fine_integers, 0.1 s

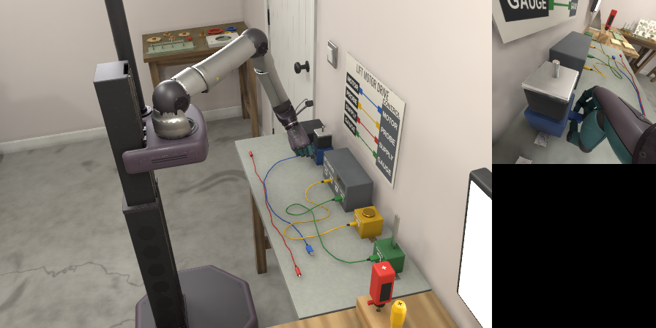R 568 167 32, 39 -3 -92, -6 -100 1, 8, tips 15 31 106, 18 62 108, 6 46 63, -10 43 56, -22 42 50. Base. Camera 83 -1287 1044, 12 82 -56, 98 -19 -7
56815,16682,3161,30558,-825,6259,803,1455,3085,10631,1803,6215,10786,647,4561,6276,-1012,4316,5566,-2214,4233,5042,0,0,0

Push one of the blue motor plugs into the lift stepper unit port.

56628,16678,3367,30566,-831,6240,1207,1458,2809,10714,1806,6490,10792,650,4559,6285,-1024,4331,5558,-2157,4186,5078,5,-2,-1
